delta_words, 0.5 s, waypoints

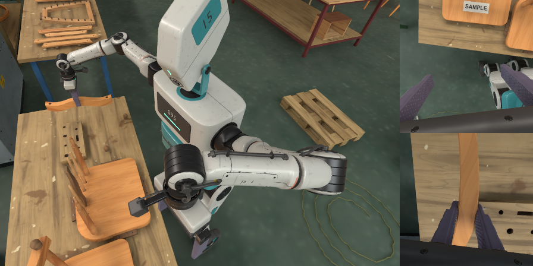R -594 970 1052, 1 100 1, 28 1 -96, 30. L 5 592 224, 0 100 0, -62 0 78, 128. Base. Camera 1111, 7 74 67, 100 -9 0

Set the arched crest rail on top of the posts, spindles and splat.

R right 63 up 103 near 161 cw 26 close 10 L right 0 tipaway 0 B500500500
